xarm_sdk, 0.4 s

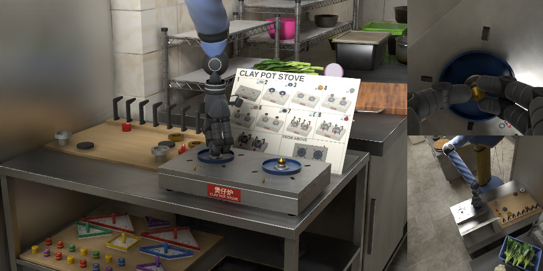R 411 -872 868, 0 1 -100, -93 -38 0, 7, tips 0 -16 158, 15 11 159, -15 15 160. Base. Camera -1323 -909 1450, 96 4 -29, 4 -100 -2
arm.set_servo_cartesian([411.0, -871.6, 868.3, -180.0, 0.5, -67.7])
arm.set_gripper_position(37)
arm.move_thumb(0.0, -16.0, 157.6)
arm.move_index(15.2, 11.4, 158.7)
arm.move_middle(-15.2, 14.9, 160.3)
base.move(0.0, 0.0, 0.0)

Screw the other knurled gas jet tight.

arm.set_servo_cartesian([410.2, -872.9, 868.5, -180.5, 0.3, -112.1])
arm.set_gripper_position(0)
arm.move_thumb(0.0, -5.6, 152.6)
arm.move_index(15.2, 5.2, 155.8)
arm.move_middle(-15.2, 2.5, 154.3)
